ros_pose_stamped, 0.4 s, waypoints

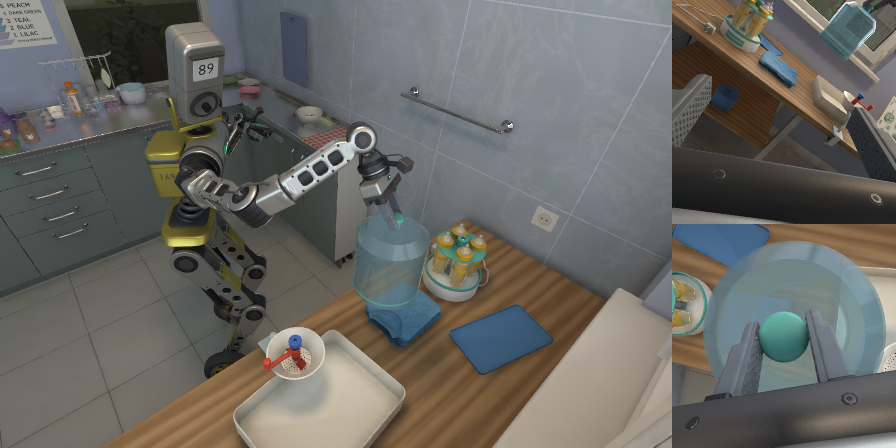R 550 -511 477, 41 -29 -87, -57 -82 0, 35. L 251 307 306, 62 -78 -7, -70 -60 40, 110. Base. Camera 302 -1146 988, 13 77 -62, 99 -14 3
right_pose: {position: {x: 0.5505, y: -0.5112, z: 0.4774}, orientation: {x: 0.921, y: -0.291, z: 0.246, w: 0.079}}
right_gripper: {position: 0.0347}
left_pose: {position: {x: 0.2506, y: 0.3067, z: 0.3057}, orientation: {x: 0.710, y: -0.175, z: 0.542, w: 0.414}}
left_gripper: {position: 0.1100}
base: {forward: 0.0000, left: 0.0000, turn_left: 0.000}

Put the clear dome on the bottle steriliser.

right_pose: {position: {x: 0.5525, y: -0.5101, z: 0.4776}, orientation: {x: 0.921, y: -0.291, z: 0.245, w: 0.079}}
right_gripper: {position: 0.0004}
left_pose: {position: {x: 0.2515, y: 0.3073, z: 0.3051}, orientation: {x: 0.710, y: -0.175, z: 0.542, w: 0.414}}
base: {forward: 0.0660, left: 0.0025, turn_left: 0.092}
